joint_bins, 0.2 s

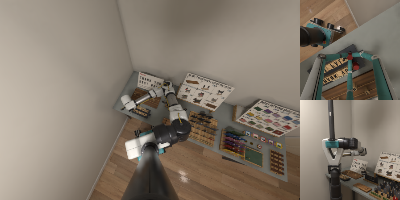R joints 66 17 -100 115 62 -85 112, 390 74 40, 0 0 -100, 98 -18 0, 14, tips 0 -13 197, 10 7 198, -13 7 198. Torso joints 485. Base. Camera 30 -23 1144, 34 -11 -93, -31 -95 0

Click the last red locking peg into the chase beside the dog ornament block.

128 128 128 128 128 128 128 14 128 109 135 153 143 141 102 143 141 128 128 128 128
